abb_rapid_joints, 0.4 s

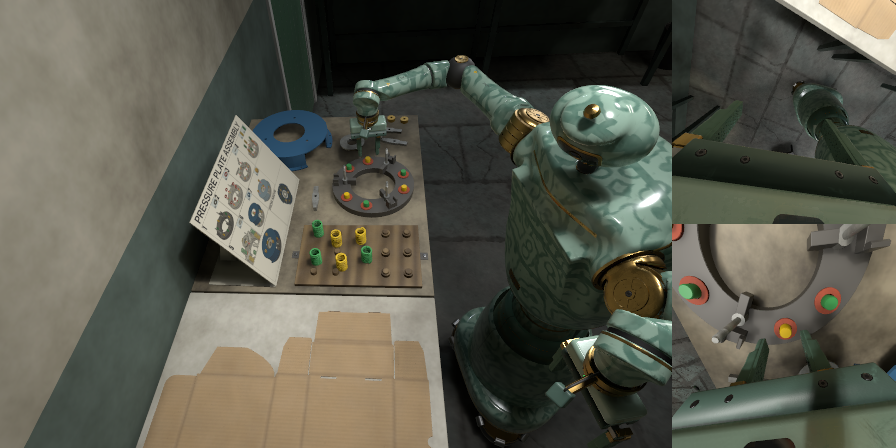R joints 121 82 -111 95 -122 107 -107, 452 -514 52, 0 0 -100, 100 -8 0, 45. L joints 43 136 -14 134 163 -95 50, 284 378 220, 0 0 -100, 0 -100 0, 110. Torso joints 240. Base. Camera 633 543 925, -3 -66 -75, -99 14 -8
T_ROB_R: MoveAbsJ [121.4,82.4,-110.7,95.3,-121.5,106.6,-106.8], vmax, fine, tool0;
T_ROB_R: g_MoveTo 45.3;
T_ROB_L: MoveAbsJ [42.7,136.1,-13.8,133.9,163.3,-95.5,50.2], vmax, fine, tool0;
T_ROB_L: g_MoveTo 110.0;
Set_torso [240.3];
Set_base [0.0,0.0,0.0];

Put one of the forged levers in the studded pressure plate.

T_ROB_R: MoveAbsJ [124.1,85.9,-108.2,96.2,-125.8,114.1,-101.6], vmax, fine, tool0;
T_ROB_R: g_MoveTo 39.8;
Set_base [0.0,0.1,0.0];
